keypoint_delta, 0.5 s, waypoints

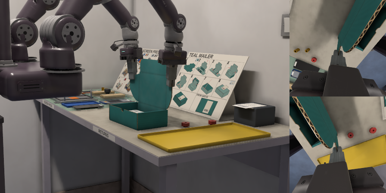R 99 179 1493, -4 99 10, 95 1 31, 2. L -49 181 1718, 7 99 -8, -66 -1 -75, 2. Base. Camera 352, 0 15 99, 100 -1 0

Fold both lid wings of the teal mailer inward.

R450505507531500515516500479 L488504451525500524486500524 B500500500
